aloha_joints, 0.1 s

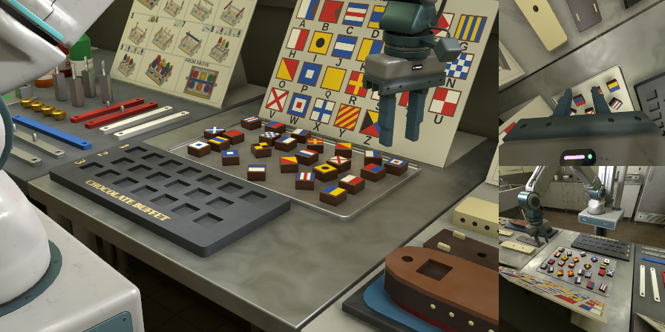R joints 15 44 12 82 -10 55 -74, 649 -79 107, -1 0 -100, -96 29 0, 37. Torso joints 527. Camera -62 -542 423, 61 68 -41, 74 -67 -2
[0.263, 0.773, 0.208, 1.436, -0.181, 0.956, -1.289, 0.34, 0.527]

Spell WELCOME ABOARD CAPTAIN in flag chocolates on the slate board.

[0.222, 0.928, 0.265, 1.230, -0.254, 1.011, -1.486, 0.34, 0.527]
